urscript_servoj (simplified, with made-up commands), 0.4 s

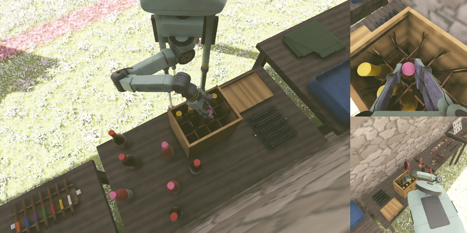R joints 58 88 -60 135 -71 78 2, 559 165 981, 12 55 -83, 98 -20 0, 29. Torso joints 614. Base. Camera 960 98 1860, -38 -10 -92, -12 99 -6
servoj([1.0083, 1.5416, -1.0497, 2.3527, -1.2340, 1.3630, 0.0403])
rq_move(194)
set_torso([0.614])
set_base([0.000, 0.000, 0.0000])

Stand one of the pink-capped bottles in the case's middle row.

servoj([1.0041, 1.5463, -1.0533, 2.3484, -1.2320, 1.3672, 0.0418])
rq_move(162)
